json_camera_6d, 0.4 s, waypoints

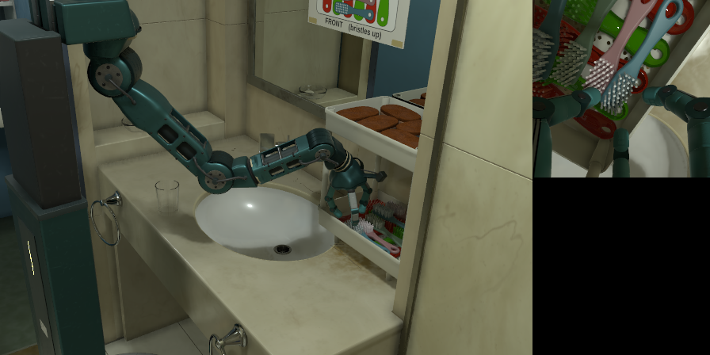R 229 97 1509, 17 88 45, -83 38 -42, 53, tips 0 -34 152, 30 17 152, -31 18 153. Base. Camera 855, 3 -90 -43
{"arm": {"position": [0.229, 0.097, 1.509], "rotation": [0.537, 0.294, -0.790, -0.825, 0.377, -0.421], "gripper": 0.053, "thumb": [0.000, -0.034, 0.152], "index": [0.030, 0.017, 0.152], "middle": [-0.031, 0.018, 0.153]}, "base": [0.000, 0.000, 0.000]}

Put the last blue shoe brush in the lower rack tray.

{"arm": {"position": [0.224, 0.094, 1.505], "rotation": [0.551, 0.302, -0.778, -0.814, 0.403, -0.419], "gripper": 0.051, "thumb": [0.000, -0.034, 0.152], "index": [0.029, 0.017, 0.152], "middle": [-0.029, 0.017, 0.152]}, "base": [0.000, 0.000, 0.000]}
